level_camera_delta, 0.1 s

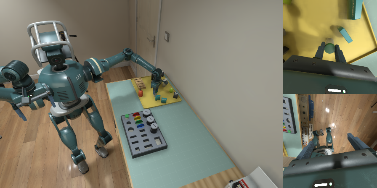R -438 530 477, 0 100 0, -73 0 -68, 110. L 149 934 1091, 0 100 0, -57 0 -82, 32. Base. Camera 984, 2 66 75, 100 -2 0

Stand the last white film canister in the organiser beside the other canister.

L492481486500500500496 B500500500
